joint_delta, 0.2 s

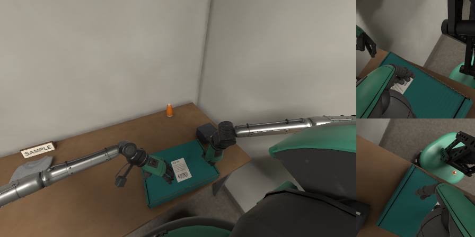R joints 72 90 -104 138 51 -63 -111, 320 -319 193, 76 -14 -63, -62 12 -77, 96, tips 15 -12 123, 24 106 124, 6 106 126, -10 40 66, -21 39 59. L joints 68 24 -99 94 98 -54 -59, 311 -49 133, 0 6 -100, 51 86 6, 96, tips 16 12 123, 21 -106 124, 4 -106 125, -13 -107 122, -28 -104 102. Torso joints 421. Base. Head -26 41. Camera 78 -37 688, 67 -33 -66, -43 -90 0

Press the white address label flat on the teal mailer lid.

Rt500500500i500500500m500500500r500500500l500500500 L486524501513520471414500t500500501i500500501m500499500l499500500 B500500500
